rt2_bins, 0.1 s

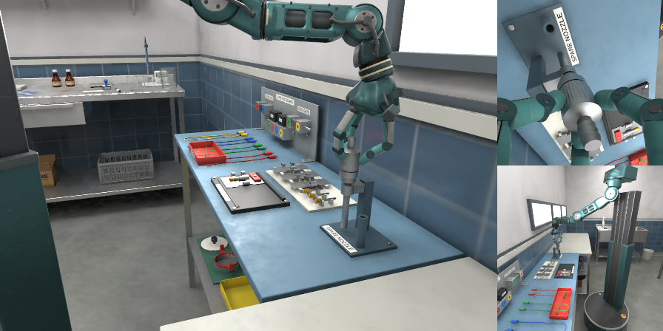R 384 -466 188, -4 28 -96, -15 95 28, 32, tips 0 -25 151, 21 12 151, -20 12 152. Base. Camera -303 -742 406, 74 59 -32, 62 -79 0

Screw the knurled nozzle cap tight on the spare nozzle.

0 128 128 128 128 128 85 225 128 128 128 127 127 128 128 128 128 128 128 128
